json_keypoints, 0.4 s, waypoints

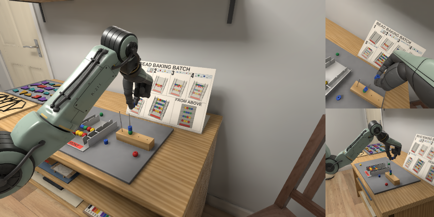R 610 -153 940, 3 17 -98, 99 -11 2, 1, tips 20 41 149, 22 71 150, 8 53 80, -13 50 71. Base. Camera 90 -430 1208, 85 27 -45, 30 -95 1
{"arm": {"points": [605.8, -173.7, 1058.5, 599.2, -152.0, 940.1, 620.5, -154.3, 940.5], "thumb": [19.6, 41.5, 148.9], "index": [21.7, 71.3, 150.3], "middle": [8.0, 52.7, 79.7], "ring": [-13.1, 50.4, 71.0]}, "base": [0.0, 0.0, 0.000]}

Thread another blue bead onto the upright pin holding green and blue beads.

{"arm": {"points": [586.2, -182.7, 1048.7, 580.2, -160.3, 930.5, 599.9, -163.6, 930.6], "thumb": [20.6, 47.0, 147.9], "index": [21.7, 66.3, 149.3], "middle": [8.0, 52.7, 80.0], "ring": [-13.2, 50.4, 70.0]}, "base": [-0.1, 0.0, 0.000]}
